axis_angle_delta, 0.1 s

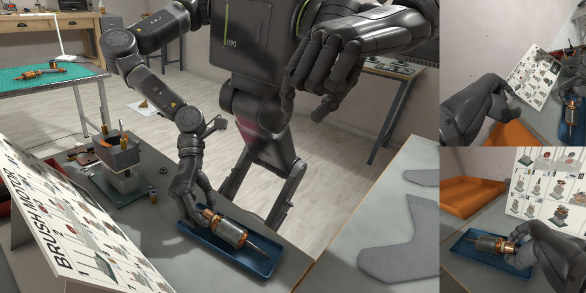R 386 197 861, -11 59 -80, 98 18 0, 25, tips 14 25 124, 24 66 126, 6 65 125, -10 42 56, -22 42 51. L 388 359 1178, 25 -18 -95, -78 55 -31, 18, tips 15 -24 125, 15 -70 125, 7 -44 75, -10 -40 66, -21 -39 60. Base. Camera 694 490 1303, -64 -56 -52, -69 72 6

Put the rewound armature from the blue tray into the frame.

right position: -0.1 0.5 1.2; rotation: -0.98 -0.21 0.00 6.6; gripper: 1.0; thumb: 0.4 2.9 -1.0; index: -0.2 -1.5 -0.5; middle: 0.0 -1.4 -0.6; ring: 0.0 0.0 0.0; little: 0.0 0.0 0.0
left position: 0.0 0.0 0.0; gripper: 1.8; thumb: 0.0 0.1 0.0; index: 0.0 0.1 0.0; middle: 0.0 0.0 -0.1; ring: 0.0 0.0 0.0; little: 0.1 0.0 -0.1
base: 0.0 0.0 0.0
